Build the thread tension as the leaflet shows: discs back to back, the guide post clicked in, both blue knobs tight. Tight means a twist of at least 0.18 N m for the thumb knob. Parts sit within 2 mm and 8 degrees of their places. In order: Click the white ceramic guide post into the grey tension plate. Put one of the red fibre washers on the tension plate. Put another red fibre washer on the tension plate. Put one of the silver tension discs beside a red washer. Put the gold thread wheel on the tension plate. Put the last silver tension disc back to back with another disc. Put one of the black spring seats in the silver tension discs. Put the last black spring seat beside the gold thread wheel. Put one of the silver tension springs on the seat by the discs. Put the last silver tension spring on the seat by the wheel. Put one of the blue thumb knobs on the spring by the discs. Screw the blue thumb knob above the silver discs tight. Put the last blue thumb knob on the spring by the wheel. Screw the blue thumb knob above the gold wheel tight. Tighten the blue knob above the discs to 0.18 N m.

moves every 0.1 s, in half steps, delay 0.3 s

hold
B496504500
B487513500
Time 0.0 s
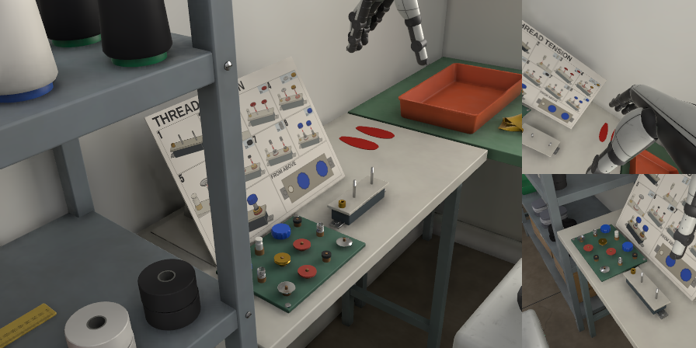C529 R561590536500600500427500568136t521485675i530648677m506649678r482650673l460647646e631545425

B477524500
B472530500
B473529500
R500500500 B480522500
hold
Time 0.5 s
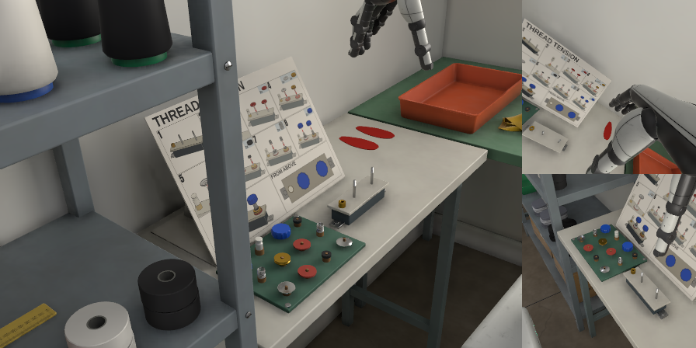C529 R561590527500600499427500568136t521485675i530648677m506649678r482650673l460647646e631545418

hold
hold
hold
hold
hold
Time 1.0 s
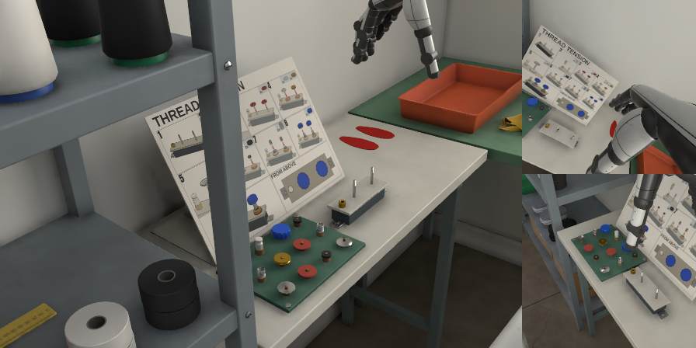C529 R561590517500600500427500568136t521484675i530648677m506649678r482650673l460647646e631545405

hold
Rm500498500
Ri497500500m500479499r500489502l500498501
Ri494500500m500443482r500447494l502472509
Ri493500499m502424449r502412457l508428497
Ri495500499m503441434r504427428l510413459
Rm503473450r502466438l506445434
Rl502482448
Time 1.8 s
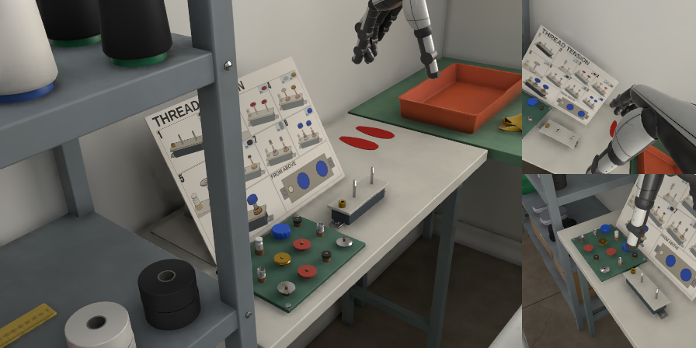C529 R561590517500600500427500568135t521485675i528648677m506634677r482642674l460645647e631545405

Rm500499494r501499493l500501477
Rm500500498r501500497l501500497
Rr501500497l501500497
Rr500500497
Rt500502501i500491502r500501495l500501497
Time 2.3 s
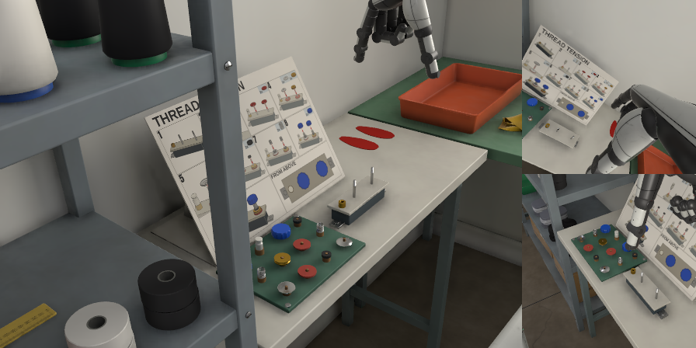C529 R561590517500600500427500568099t521484675i522648676m509562606r485556601l469554589e631545405

R496502496500502500500t500507501i500485502
R493506491t500512501i500482501
R487510487500504500500t500514501i500486500
R481514485500506500500i500488500
R477516480500508500500i500487500
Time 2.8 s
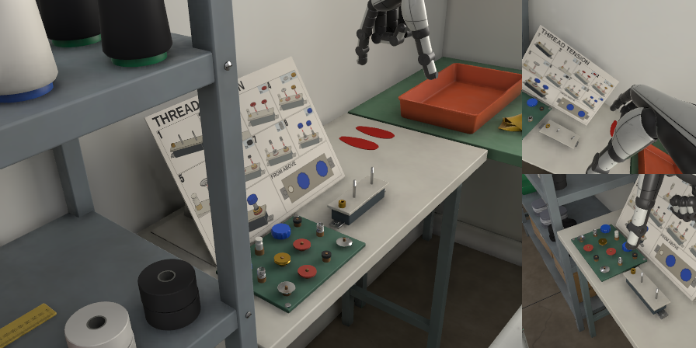C529 R560591516500600499428500569090t522488676i522636678m509562606r486557594l470555585e631545405

R476518476502510500500t499502498i499487497
R472520474502510500500t500508499i500487490
R472522476500510502500t500511500i501488482
R472520476500508502500t500512500i502489483
R472520476500508500500t500512500i502490490
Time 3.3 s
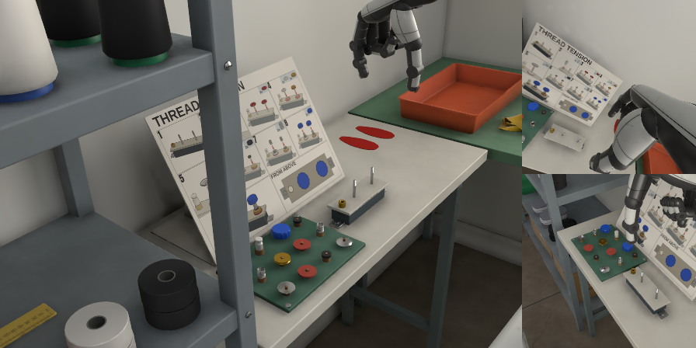C529 R554595511500600500433500574064t521502677i521613676m509562606r486557594l470555585e633545403

R474520476500510500500t500511496i501490497
R474522476500510500500t500510490i501494499
R474520476500508502500t501512482i501495499
R474522476500508502500t502511482
R472522476500510500500t502510488
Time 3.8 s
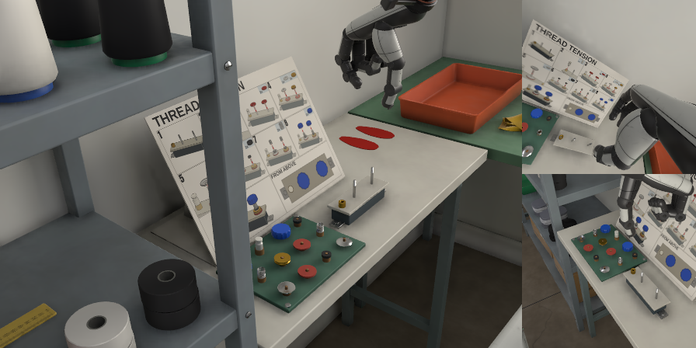C529 R547601505500600500439500580038t522519676i524596657m509562605r486557594l470555585e637546403

R472520476500510500500t502509495i500499500
R472520476500510500500t501507499
R474520476500508500500t500505500
R474522476500508500500t499500500i500499500l500500499
R474522476500510502500t500502499i500495499m500500497r500500497l500501497
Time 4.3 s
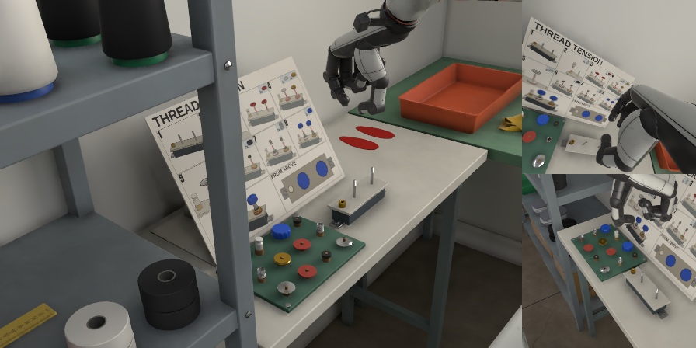C529 R539607499500600500447500585018t524537655i525591656m509562605r486557594l470555585e639546405

R472522476500510502500t500502500i500499500m500501500r499500500l501500500
R474520476500508500500t500503499i500497499m500500499r499500500l501500500
R474522476498508500500t500501501i499502501m500500502r500500502l500500502
R474522476498510500500i500501500l500500501
R474520476500510500500
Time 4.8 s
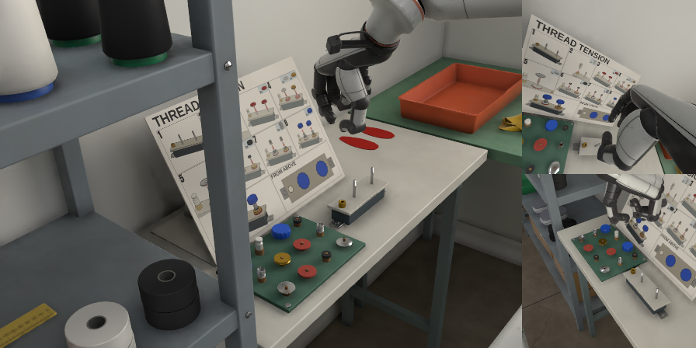C529 R531614491500600500456500590012t524542654i525589656m509562604r486557593l470556584e638545408

R472520476500508500500
R472522476500508500500
R474522476500510500500
R474520476500510502500
R474520476498508502500
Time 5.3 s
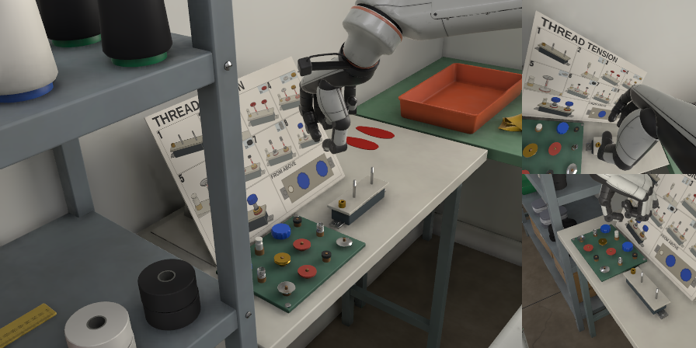C529 R524619485500600500463500593012t524543655i525590656m509562605r486557594l470556585e634544412

R472522476498508500500
R473520478500510500500
R474522476500510500500
R474522476500510500500
R474520476500508500500
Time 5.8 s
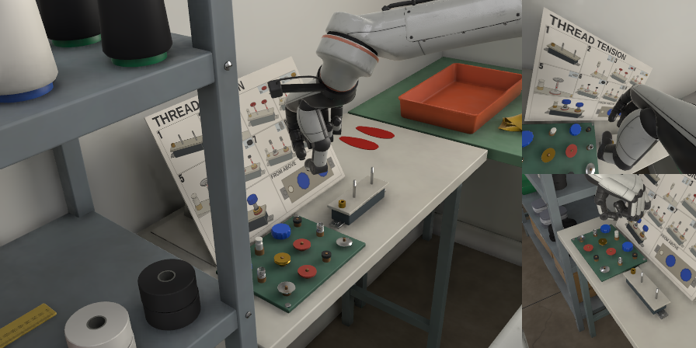C529 R515626478500600500473500596012t524543655i525590656m509562605r486557594l470556585e627544416

R474520476498508500500
R474522476498510502500
R474522476500510502500
R476522476500508500500
R475522478500508500500
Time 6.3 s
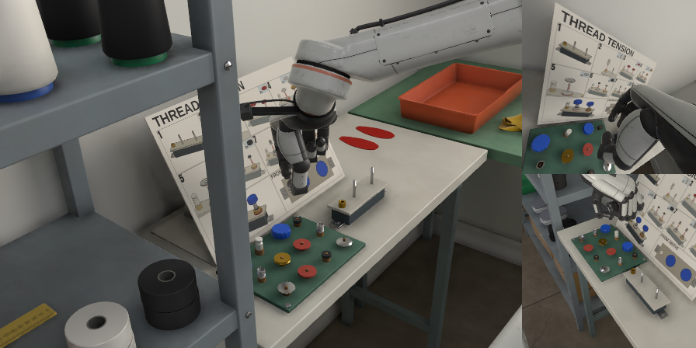C529 R508632472500600500482500598012t524543655i525590656m509562605r486557594l470556585e618544418

R473522478498510500500
R474524476498510500500
R475524478500508500500
R477524480500508502500
R481522483500508502500
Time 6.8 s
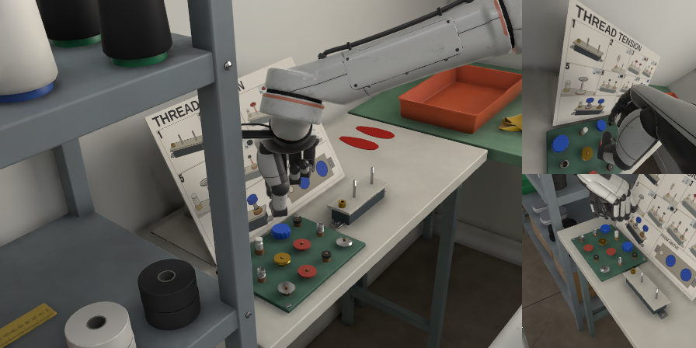C529 R500638465500600500492500600012t524543655i525590656m509562605r486557594l470556585e608546419

R487520487500506500500
R493516491
R498512498
R502506500
hold
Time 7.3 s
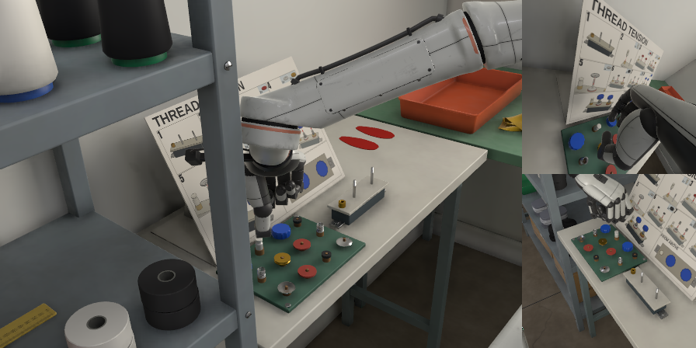C529 R494645460500600500499500600012t524543655i525590656m509562605r486557594l470556585e598548418

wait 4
R504496502
hold
hold
hold
R502500500
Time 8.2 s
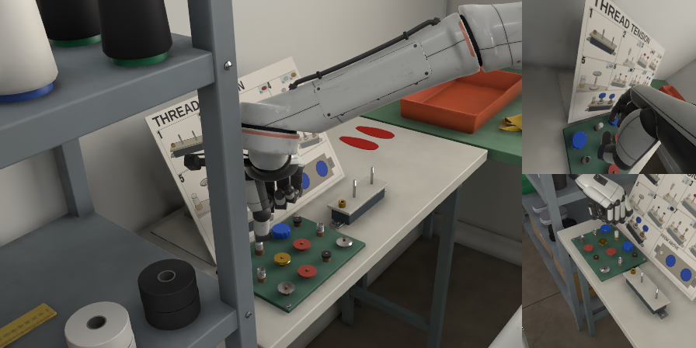C529 R494646460500600500499500600012t524543655i525590656m509562605r486557594l470556585e597549418

R500504500
R498508498
R496510498
R496508500
R498508500
R498508500
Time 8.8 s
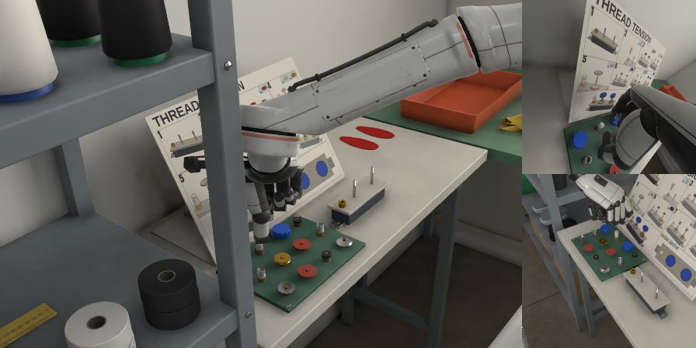C529 R494647460500600500498500600012t524543655i525590656m509562605r486557594l470556585e597549419

R498510498
R498508498
R498508500
R500508500
R502508500
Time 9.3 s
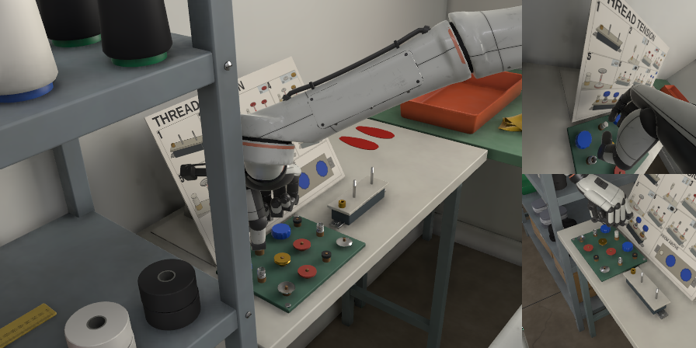C529 R492650459501600500499500600012t524543655i525590656m509562605r486557594l470556585e595550419

R502506500
R502506500
R502508500
R502508500
R502508500
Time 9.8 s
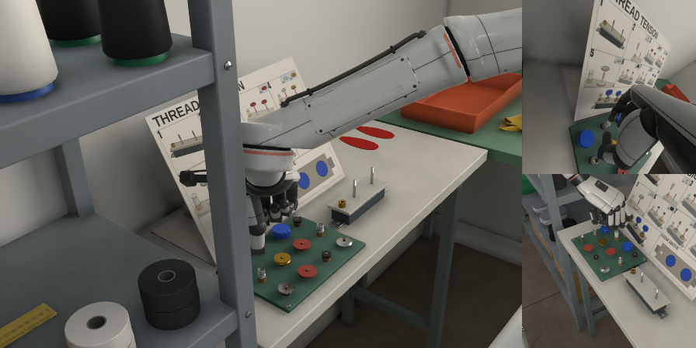C529 R492653459500600500499500600012t524543655i525590656m509562605r486557594l470556585e593550419

R502506500
R502506500
R502504500
R502502500
hold
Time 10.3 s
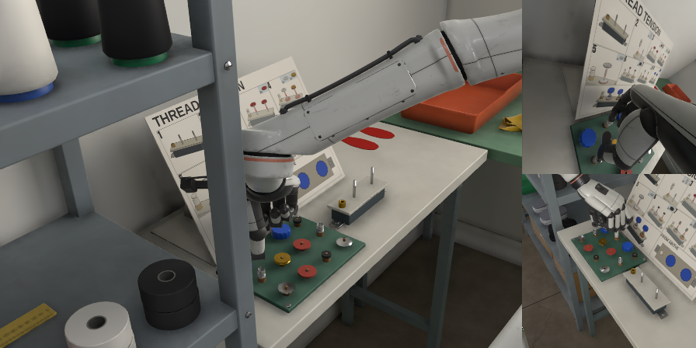C529 R492655459500600500499500600012t524543655i525590656m509562605r486557594l470556585e592551419

hold
R503496510
R503494518i499501501
R503496522
R503502522
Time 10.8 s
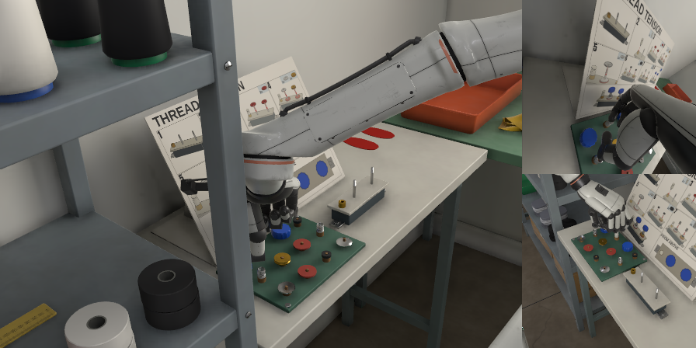C529 R492656459500600500499500600012t524543655i525590656m509562605r486557594l470556585e592551419

R501502516500498502500
R501500508
R502504504
R502512502
hold
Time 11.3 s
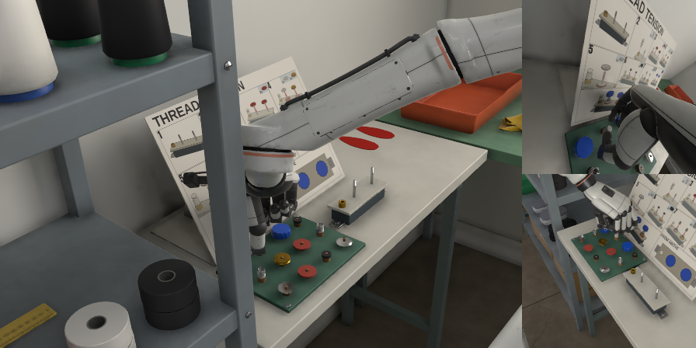C529 R492656465500600500498500600012t524543655i524591657m509562605r486557594l470556585e592551420

hold
hold
Rt500505500i501494500
R502500500
Ri501494500
Rt500503500i500494500
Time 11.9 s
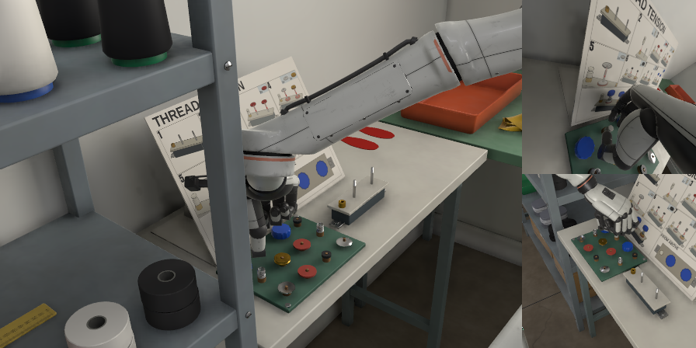C529 R492658465500600500498500600012t524543655i524591657m509562605r486557594l470556585e592551420

Ri500494500
Rt500503499i501494499
Rt500503499i501494499
Rt500504500i501494500
Rt500501499i500498498r500500499l500500499
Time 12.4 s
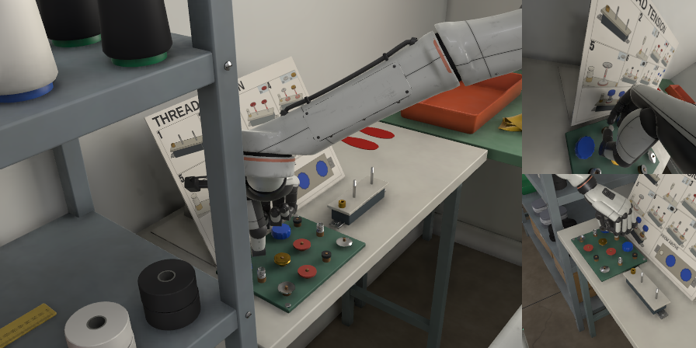C529 R492658465500600500498500600001t524549655i525582658m509562605r486557594l470556585e591551420

Rt501504497i501495496m500500496r500500496l500500497
Rt501508495i501492494l501501496
Rt501507497i501494497m500500495r500500496l501501496
Rt500502500i500498500m500500495r500500496l501501496
Rm500500496r500500496
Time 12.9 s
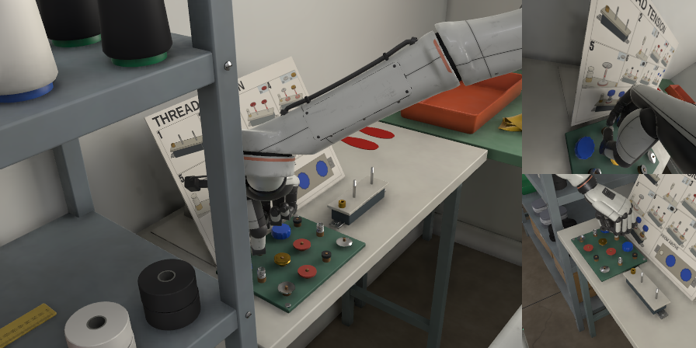C529 R492658465500600500498500600000t524551654i526578656m509562604r486557593l469556584e592551420

Rt500501503i500500503m500500506r500500505l500499505
Rt500502502
Rt500503501
Rt499500500
R504502500t500504498i500496498m500500499r500500499l500500499
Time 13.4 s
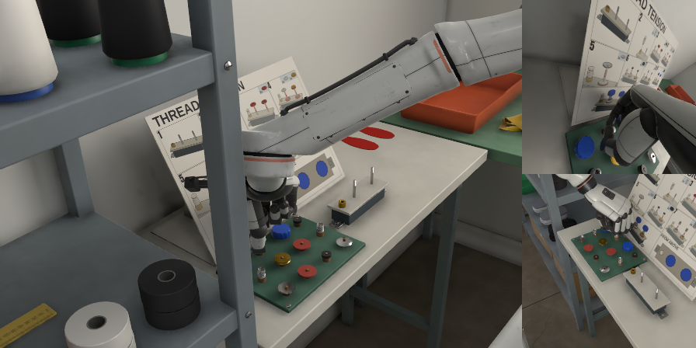C529 R492658465500600500498500600000t525555653i527574655m509561599r486557588l470556580e591551420

Rt500507496i501492495m500500496r500500496l501500496
Rt501510495i502490494m500500495
Rm500500495r500500496l501501496
Rm500500495r500500496l501501496
Rm500500496r499500496
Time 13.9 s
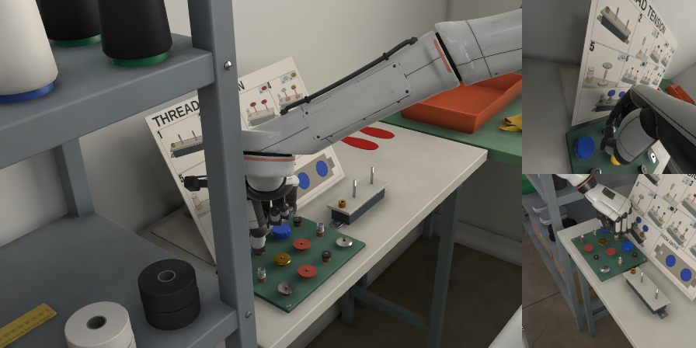C529 R491658465500600500498500600000t525557654i527573656m509562603r486557592l470556583e592551420

Rm500500496r499501496l500501497
Rm500500496r500501496l500501497
Rt501507497i501493496m500500498r500500498l500500498
Rt500499499i499503499m500500504r500500503l501499502
Rt500489502i498514500m499500509r499502507l500499505
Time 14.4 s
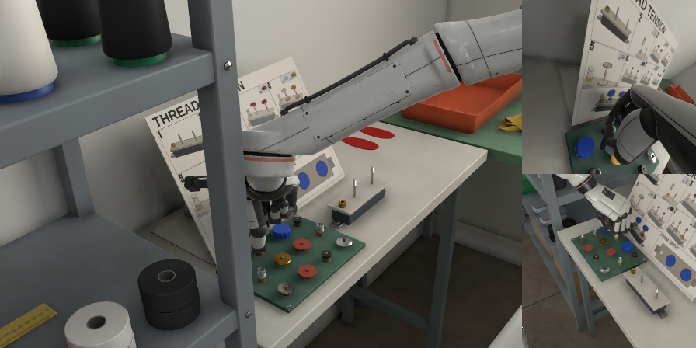C529 R492658465500600500498500600000t525557653i528573656m509562596r486557586l470557577e592551420

Rt500485504i498515501m499500509r500500508l500499505
Rt500486503i498513501m500500503r500500506
Rt500494500m500500503r500500503l500500502
Rm500500503r500500502l500500502
Rl500500502
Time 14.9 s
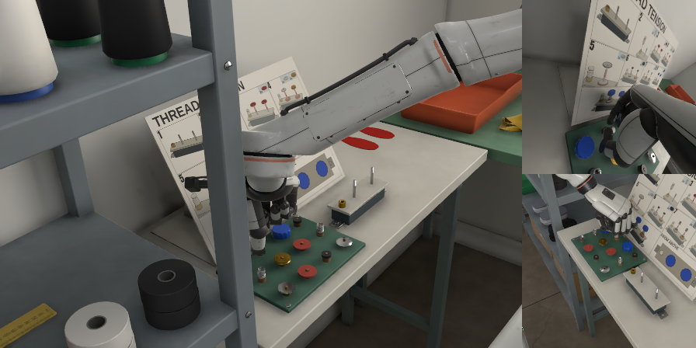C529 R492658465500600500498500600003t525548655i526585656m509561602r486558590l469556580e591551420

Rt500501499l501500502
Rl501500502
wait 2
R510500503
R514504505
R512506505500502500500
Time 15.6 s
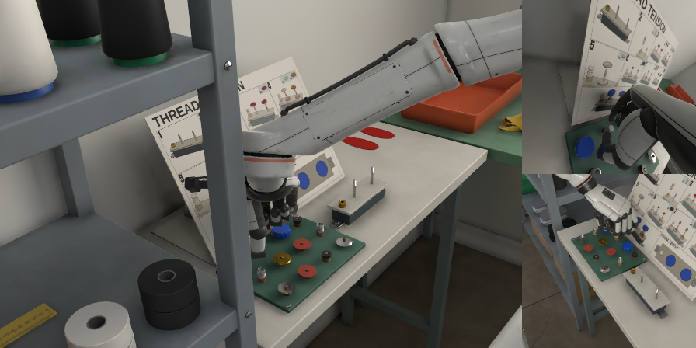C529 R492658465500600500498500600012t525543654i525591656m509561605r486557594l470556584e591551420

R506506502
R502506500
R502504500
hold
hold
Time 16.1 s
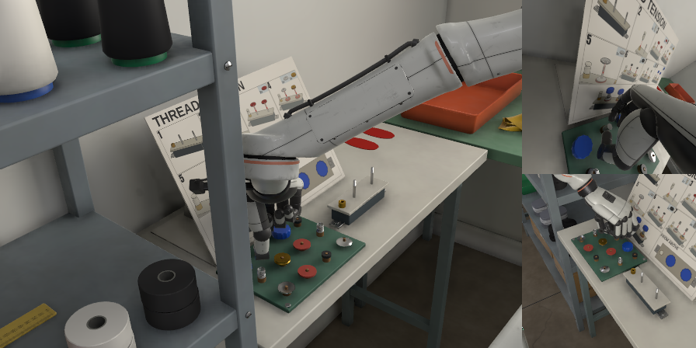C529 R493660466500600500499500600012t525543654i525591656m509561605r486557594l470556584e592551420

hold
Rt499504500i500495500
hold
Rt500504500
Ri501495500
Rt500502500
Rt500502500i500495500
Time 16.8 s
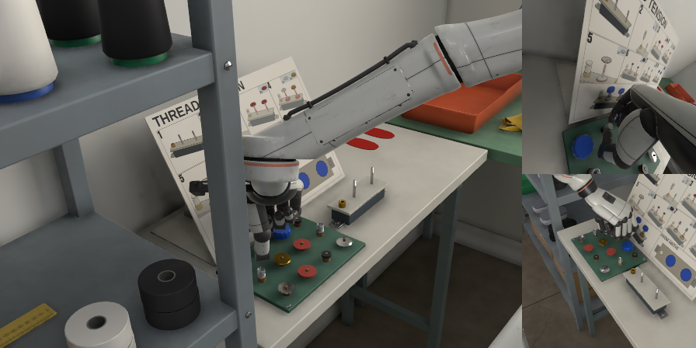C529 R493661466500600500498500600007t524546654i525587657m509561605r486557594l470556584e592551421

Rt500503500i500495500
Rt500504500i500495500
Rt500499500i500499499
Rt501503498i501496497m500501499r500500499l500500499
Rt501507496i501493495m500500496r500500496l500500496
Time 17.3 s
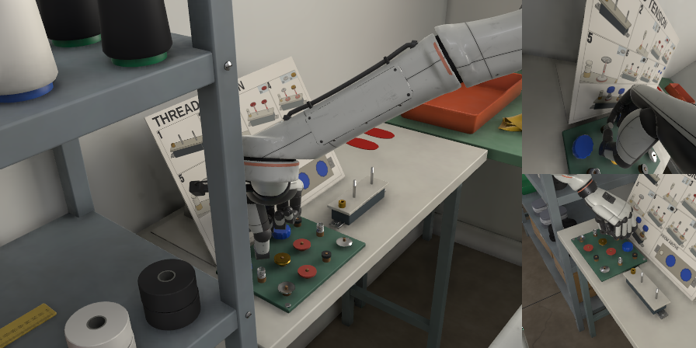C529 R493661466500600500498500600001t524549655i526582657m509561605r486557594l470556584e592551421

Rt501510495i502490495m500500495l501501496
Rt501509496i502491496m500500495r500500496l501501496
Rt501509497m500500495r500500496l501501497
Ri501491496m500500496r500500496l501501497
Rm500500496r500501496l500501497
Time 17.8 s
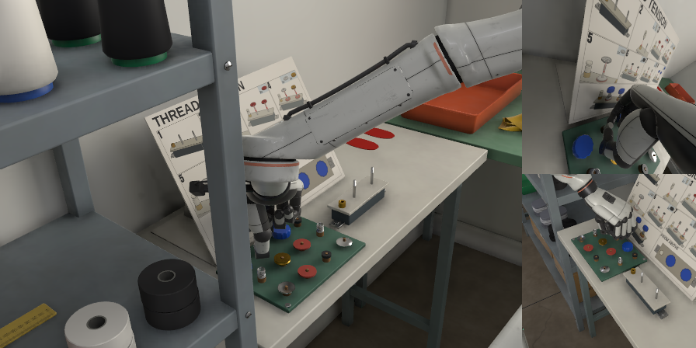C529 R493661466500600500498500600000t524550653i526580656m509562602r486557591l470556581e592551421

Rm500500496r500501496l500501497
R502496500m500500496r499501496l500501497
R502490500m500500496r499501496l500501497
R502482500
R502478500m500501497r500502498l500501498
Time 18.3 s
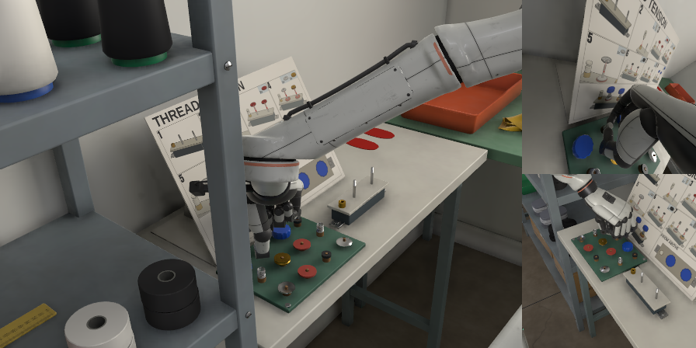C529 R493661466500600500498500600000t524550654i526579656m509562595r486558585l470558576e592551421

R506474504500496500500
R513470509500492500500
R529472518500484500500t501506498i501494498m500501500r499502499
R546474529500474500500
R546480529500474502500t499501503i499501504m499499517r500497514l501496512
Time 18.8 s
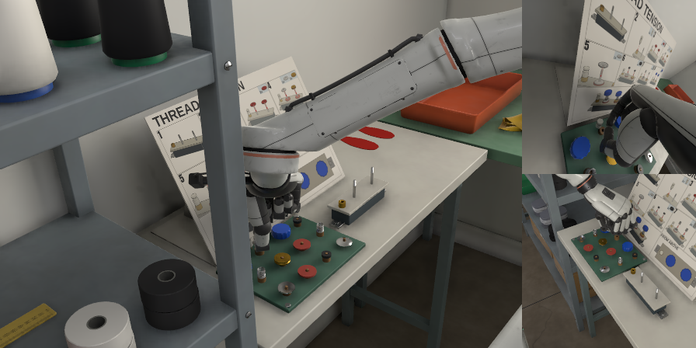C529 R493657466500600500498500600000t525553653i527576655m509562590r486559581l469560573e594550420

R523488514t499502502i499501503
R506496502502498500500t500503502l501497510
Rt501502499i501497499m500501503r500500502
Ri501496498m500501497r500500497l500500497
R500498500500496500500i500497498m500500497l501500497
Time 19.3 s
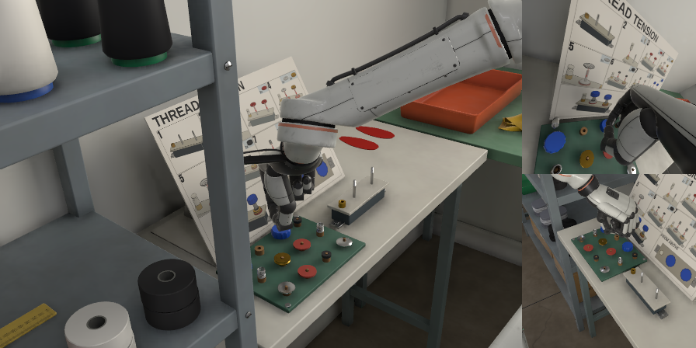C529 R502651471499600500480500598000t524556654i527574656m509561598r486558588l470557579e607546420

R496498496504484498500t500497499i499504499r500500498l500500498
R490500493506474498500t500490500i498512500m500500502r500500502l500500502
R487500491508470499500t500486502i498515500m500500503r500500503
R487500491508466499500t500489501i499513501l501500502
R487498491508466499500t500495500i500507500
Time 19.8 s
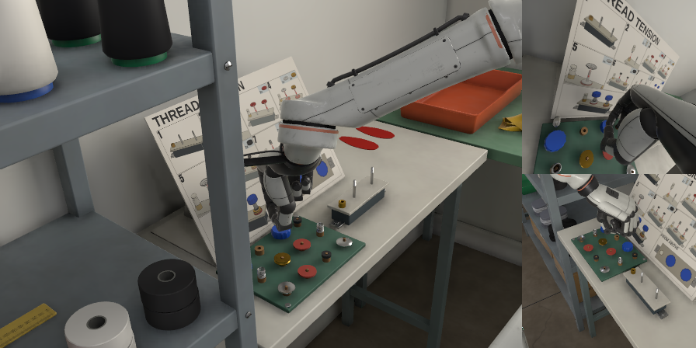C529 R501651471500600502475498597000t524556654i527575656m509562602r486557591l470555582e608546420

R487498491508466499500i500502500
R487500491508466499500
R489500491508466499500i499500500
R489500491508466499500
R487500491508466499500
